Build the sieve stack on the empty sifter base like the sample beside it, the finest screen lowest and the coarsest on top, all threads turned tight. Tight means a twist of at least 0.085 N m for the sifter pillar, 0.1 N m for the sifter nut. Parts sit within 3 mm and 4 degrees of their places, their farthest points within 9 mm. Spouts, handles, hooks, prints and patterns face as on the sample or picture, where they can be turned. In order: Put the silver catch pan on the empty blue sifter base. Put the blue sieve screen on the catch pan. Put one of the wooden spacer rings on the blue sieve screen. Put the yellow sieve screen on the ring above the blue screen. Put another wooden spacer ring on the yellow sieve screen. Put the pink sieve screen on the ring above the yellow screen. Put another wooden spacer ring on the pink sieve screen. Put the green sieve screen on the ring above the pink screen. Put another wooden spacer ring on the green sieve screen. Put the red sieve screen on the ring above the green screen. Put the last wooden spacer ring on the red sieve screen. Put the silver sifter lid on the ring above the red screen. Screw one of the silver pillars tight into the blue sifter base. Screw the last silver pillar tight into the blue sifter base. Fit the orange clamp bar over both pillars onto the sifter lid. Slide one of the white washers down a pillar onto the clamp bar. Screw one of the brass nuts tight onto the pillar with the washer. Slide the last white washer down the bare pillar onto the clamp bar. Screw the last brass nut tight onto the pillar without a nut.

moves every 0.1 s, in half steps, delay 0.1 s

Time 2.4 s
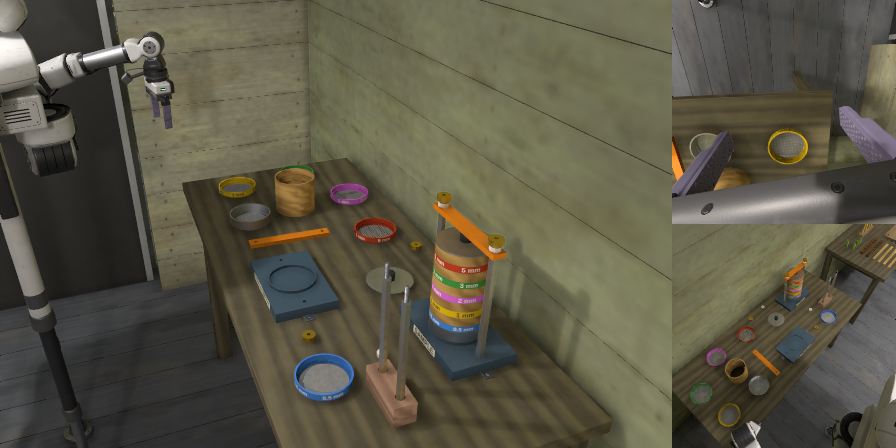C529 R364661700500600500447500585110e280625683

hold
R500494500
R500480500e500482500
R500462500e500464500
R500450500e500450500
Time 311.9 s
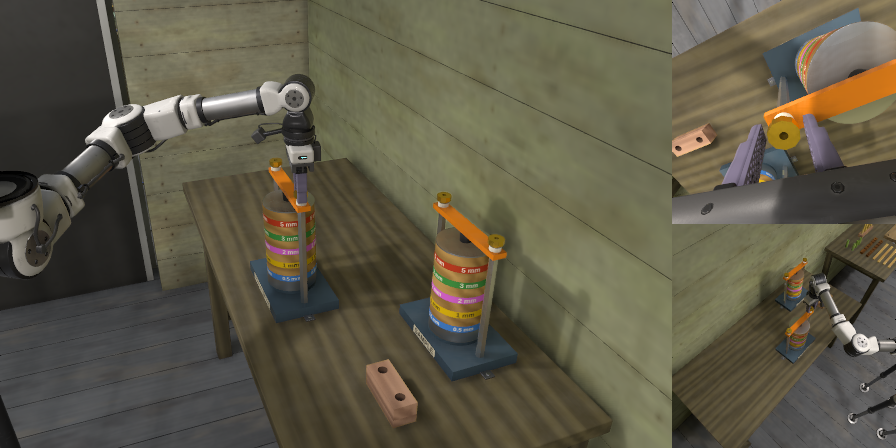C529 R479652554499600500479500598040e392612554

R500500500500392500500
R500500500500388498500
R500500500500386498500
R500500500500386500500
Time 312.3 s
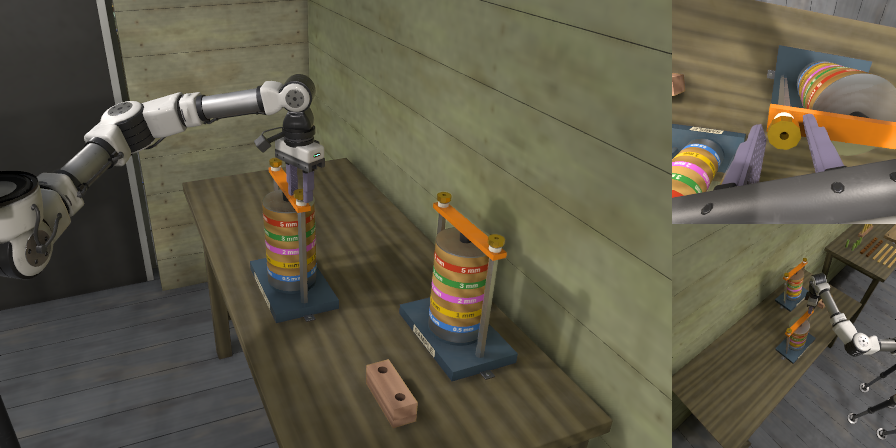C529 R479652554499600500424499565040e391610554

R500500500500386500500
R502500500500388500500
R500500500500388500500
R500500500500386500500
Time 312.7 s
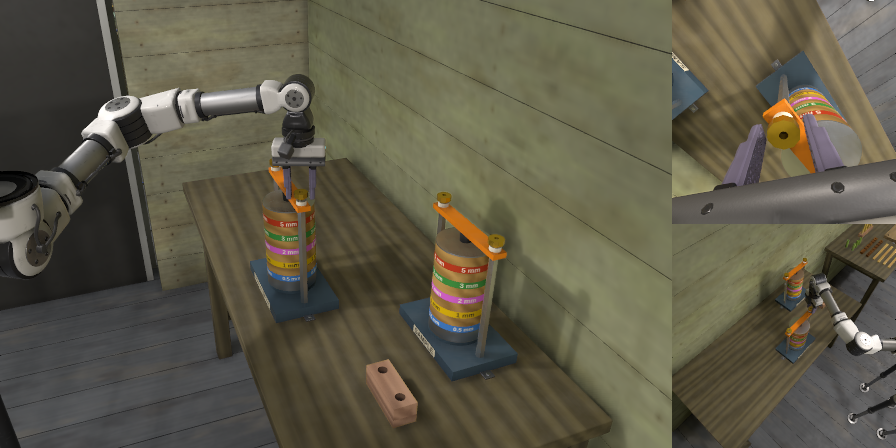C529 R479652554499600500400499492040e391607553

R500500500500386500500
R500500498500386500500
R500500500500386500500
R500500500500388498500
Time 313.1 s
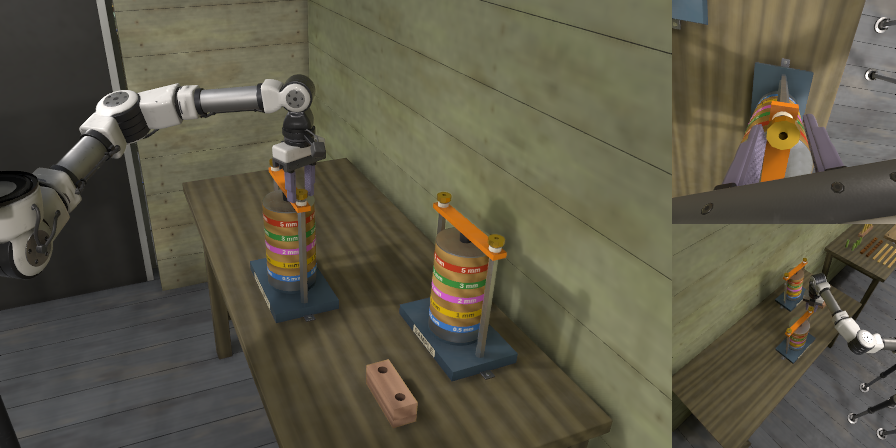C529 R479652554499600500436499424040e391604552

R500500500500388500500
R500498500500386500500
R500500500500386500500
R500500500500386500500e498500500
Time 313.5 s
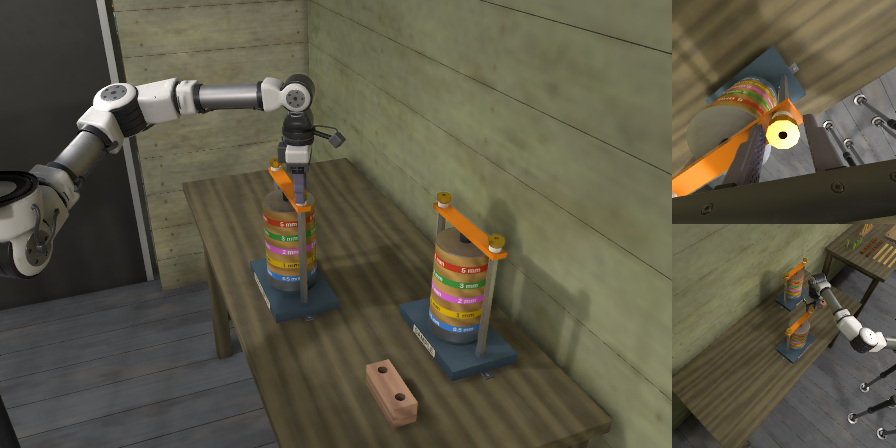C529 R479652554499600500508500400040e390600551

R500500500500388500500
R500500500500388500500
R500500500502386500500e500502500
R500500500502386500500
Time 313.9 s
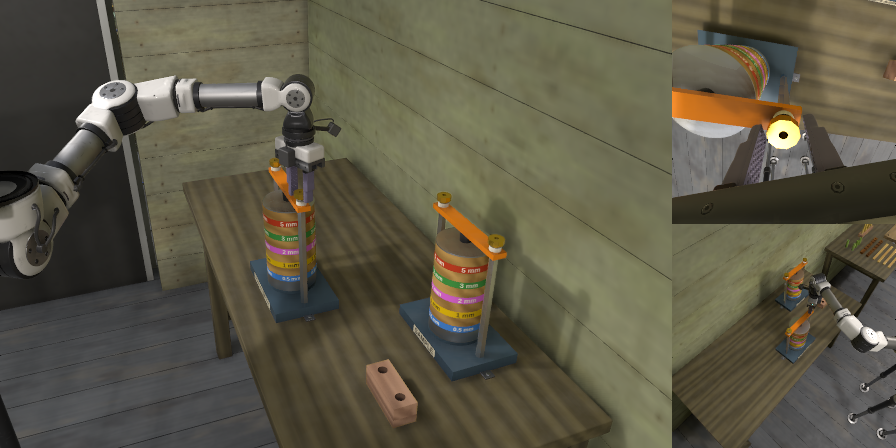C529 R479652554499600500576500435040e390598550

R500502500500386500500e500500500
R500500500500386500500e500504502
R500500500500386500500
R500500500500388500500e500498498
